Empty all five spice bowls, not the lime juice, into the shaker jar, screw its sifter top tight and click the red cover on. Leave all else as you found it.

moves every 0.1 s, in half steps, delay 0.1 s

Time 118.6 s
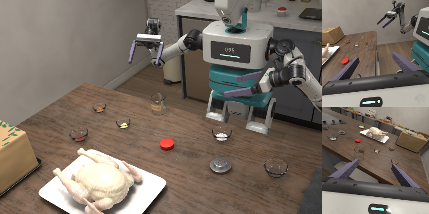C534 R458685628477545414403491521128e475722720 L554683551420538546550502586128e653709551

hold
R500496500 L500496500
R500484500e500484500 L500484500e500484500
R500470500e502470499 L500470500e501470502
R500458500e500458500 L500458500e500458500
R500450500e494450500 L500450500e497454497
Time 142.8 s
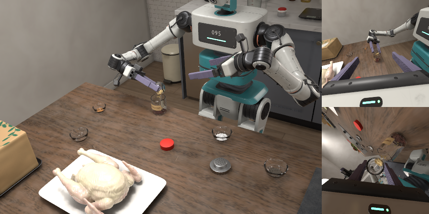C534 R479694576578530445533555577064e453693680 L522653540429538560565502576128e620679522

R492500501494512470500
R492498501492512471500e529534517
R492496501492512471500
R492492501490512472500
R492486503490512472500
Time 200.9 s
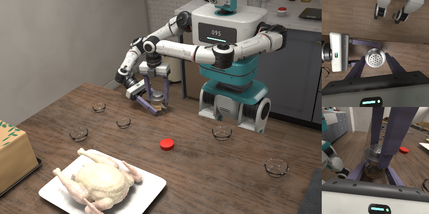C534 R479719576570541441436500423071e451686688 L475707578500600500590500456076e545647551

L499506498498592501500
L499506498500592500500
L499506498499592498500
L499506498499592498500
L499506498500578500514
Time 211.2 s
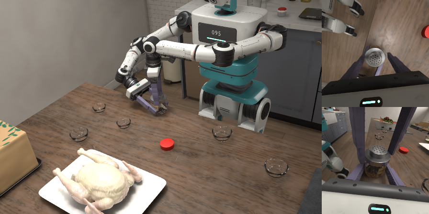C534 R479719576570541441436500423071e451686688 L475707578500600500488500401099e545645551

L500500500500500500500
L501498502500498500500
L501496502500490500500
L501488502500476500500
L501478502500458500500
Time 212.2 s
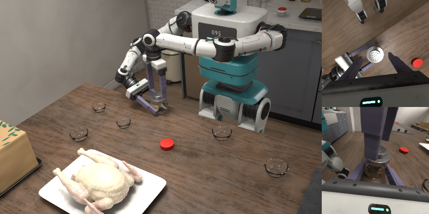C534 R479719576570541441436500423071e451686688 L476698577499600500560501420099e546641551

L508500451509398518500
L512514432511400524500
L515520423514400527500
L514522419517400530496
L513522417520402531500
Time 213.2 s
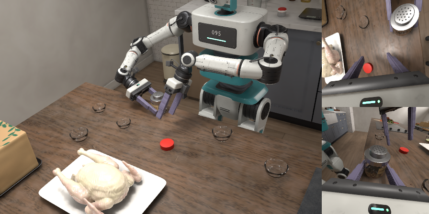C534 R479719576570541441436500423071e451686688 L483706538453587486544536582087e583651521

L517518422532410537500
L515516433532416535500
L511512447532426531500
L508508463528442524497
L505506479519460517500
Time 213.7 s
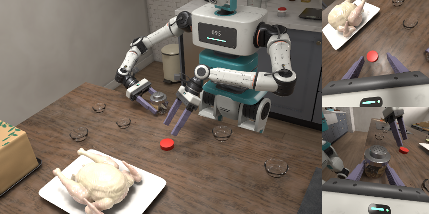C534 R479719576570541441436500423071e451686688 L487710519444577469460507591087e597665518

L502504489512476511500
hold
hold
hold
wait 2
L496514495500498500500
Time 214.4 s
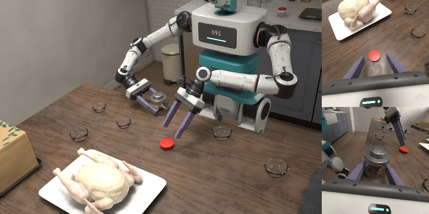C534 R479719576570541441436500423071e451686688 L488710518443576467450500587084e597666518

L492530488500494500492
L484542484500494500500
L478546480500496500488
L477540483
L483528487
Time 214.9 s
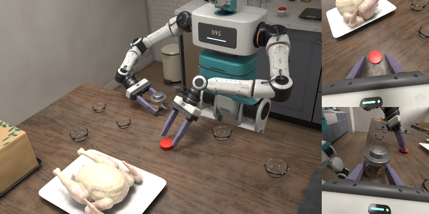C534 R479719576570541441436500423071e451686688 L483720513445576465447500585072e593671520

L492514494
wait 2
L500500500500500500460
L500500500500500500460
L500500500500500500460
hold
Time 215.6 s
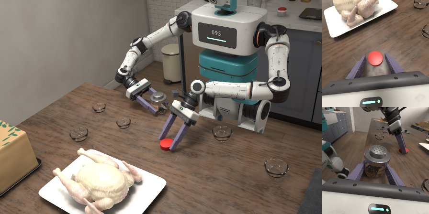C534 R479719576570541441436500423071e451686688 L482722513445576465447500585072e593672521

L499500498500500500460
L499500498500500500490
L498500501500500500490
L498500501500500500490
L500500500
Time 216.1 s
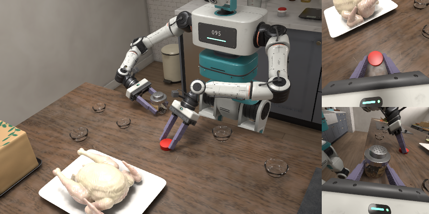C534 R479719576570541441436500423071e451686688 L482722513445576465447500585057e593672521

hold
hold
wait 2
L500480500
L501458502
L502436516500504500500
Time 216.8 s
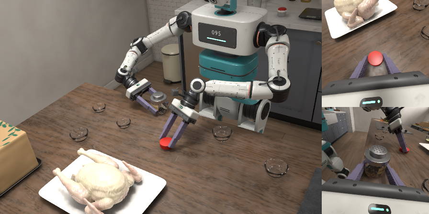C534 R479719576570541441436500423071e451686688 L482717513445576465447500585057e593670520

L505426538500508500500
L511436573500516500500
L515456603500522500500
L516466617500526500500
L515468620501526497500e482484502
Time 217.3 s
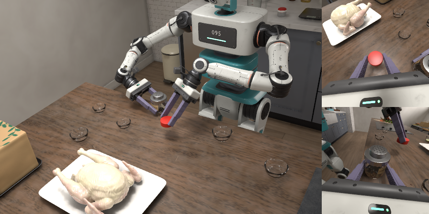C534 R479719576570541441436500423071e451686688 L485703531440575473459500591057e593665519

L515468620501526497500e475480502
L517470619502526499500e470482506
L516472611500524500500
L515474601500522500500
L510480577502516499500
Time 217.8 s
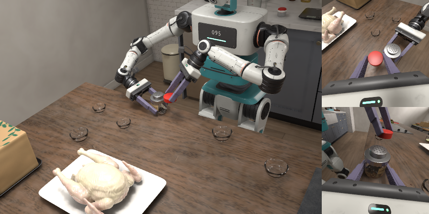C534 R479719576570541441436500423071e451686688 L489695563436576487481501598057e586661520

L507488549502512499500
L504494524
hold
hold
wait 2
L479502505500500494500
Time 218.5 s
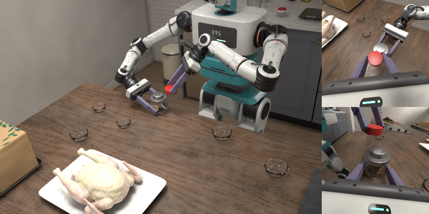C534 R479719576570541441436500423071e451686688 L490692572435576493489500599057e581659522

L458502513502500487500
L435504521502500482500
L426506526502500480500
L442512521501500485500
L466518512501500491500
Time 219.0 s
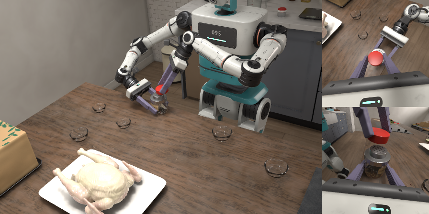C534 R479719576570541441436500423071e451686688 L478693577446584494489500599057e566656530

L484520503
L496518501
L504512499
L508506499499500504500
L506502500498500511500
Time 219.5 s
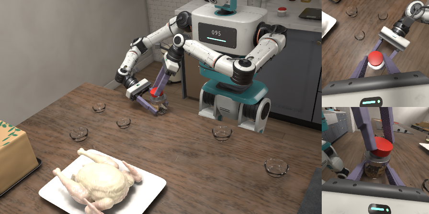C534 R479719576570541441436500423071e451686688 L473698578449586494489500599057e562657533

L504502501498500518500
L504504501498500520500
L503506501498500520500
L500506500
L500508500
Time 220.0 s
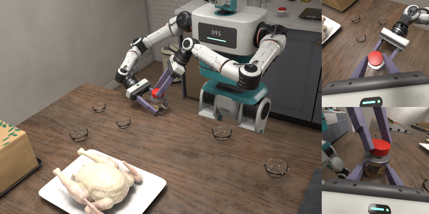C534 R479719576570541441436500423071e451686688 L475699578435576492489500599057e568662529

L498508501
L498508501
hold
hold
hold
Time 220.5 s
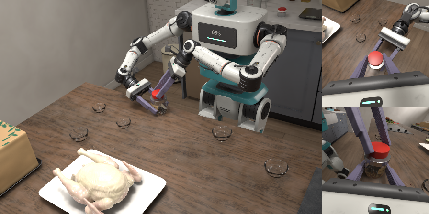C534 R479719576570541441436500423071e451686688 L474700578436576492489500599057e568662529

L500504500
L500508500
L500510500
L498512501
L498516501
L500520500
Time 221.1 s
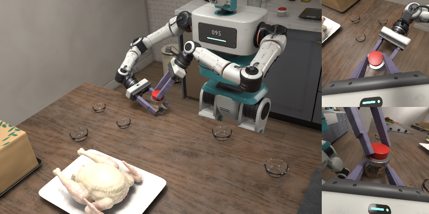C534 R479719576570541441436500423071e451686688 L474701578435576492489500599057e568663529

L500526500
L500530500
L500534500
L498538501
L498544501
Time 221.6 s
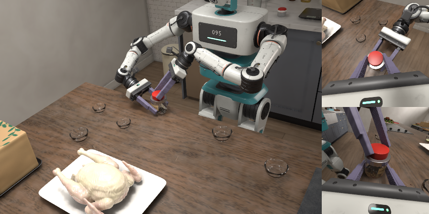C534 R479719576570541441436500423071e451686688 L475701578433574492488500599057e569664529

L498548501
R496502499 L496502499501500497500
L497498499501500497500
hold
hold
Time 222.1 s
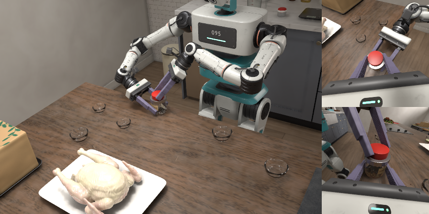C534 R478719576570540441436500423071e451686688 L474702578433574492488500599057e569665529

hold
L500498500
R500502500500500500531 L500498500500500500540
hold
hold
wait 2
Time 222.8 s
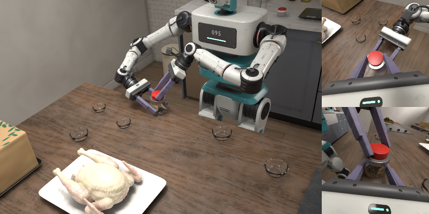C534 R478719576570540441436500423074e451686688 L474702578433574492488500599071e569665529

hold
R498498501 L502498499
R490488508 L509482501
R480474516 L515462501
R467458527 L528440496
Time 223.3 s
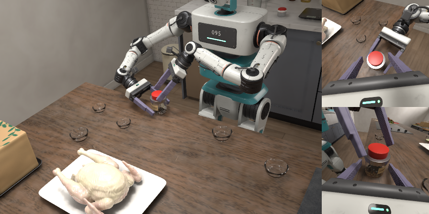C534 R477718576570540441436500423102e450685688 L475700578433574492488500599097e569664529

R456444539 L545424488
R455434552 L563422474
R459432565 L576430458
R470436578 L576438452
R482442587 L569446454
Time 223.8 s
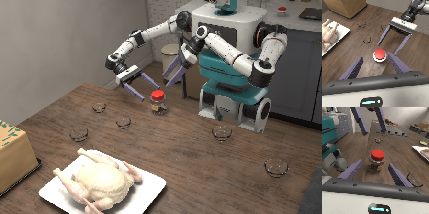C534 R466703589570541441436500424102e449676697 L489681573433574492488500599097e579654522

R489448582 L552460467
R492456573 L534474477
R492468556 L517486488
R496480536
R497490516
